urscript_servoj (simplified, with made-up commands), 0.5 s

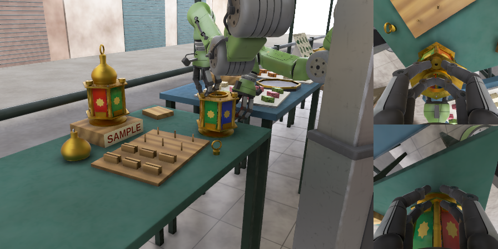R joints -8 18 -6 84 161 120 -41, 492 -44 42, -6 37 -93, -98 -18 0, 16, tips 19 -16 146, 18 16 147, -18 17 147, -18 -16 146. L joints -11 -16 57 72 131 144 -34, 464 92 163, 1 -13 -99, 99 15 -1, 15, tips 20 16 145, 18 -15 145, -18 -4 141, -18 5 141. Torso joints 804. Base. Camera -495 582 422, 87 -37 -34, -39 -92 0
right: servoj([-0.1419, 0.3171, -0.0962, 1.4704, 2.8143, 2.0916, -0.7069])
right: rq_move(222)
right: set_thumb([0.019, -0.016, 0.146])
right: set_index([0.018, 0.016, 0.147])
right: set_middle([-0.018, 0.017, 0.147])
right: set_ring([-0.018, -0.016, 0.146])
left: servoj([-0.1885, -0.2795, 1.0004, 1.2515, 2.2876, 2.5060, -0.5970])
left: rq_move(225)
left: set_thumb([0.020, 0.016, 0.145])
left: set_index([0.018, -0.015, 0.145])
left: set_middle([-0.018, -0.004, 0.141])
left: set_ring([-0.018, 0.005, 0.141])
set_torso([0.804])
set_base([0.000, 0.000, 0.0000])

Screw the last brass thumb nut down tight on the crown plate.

right: servoj([-0.1492, 0.3120, -0.1030, 1.4656, 2.8180, 2.0638, -0.6903])
right: set_middle([-0.018, 0.023, 0.149])
right: set_ring([-0.018, -0.017, 0.147])
left: servoj([-0.1875, -0.2903, 1.0392, 1.2084, 2.2845, 2.5163, -0.7539])
left: rq_move(254)
left: set_thumb([0.018, -0.016, 0.126])
left: set_index([0.021, 0.029, 0.114])
left: set_middle([-0.018, 0.027, 0.118])
left: set_ring([-0.018, -0.026, 0.119])
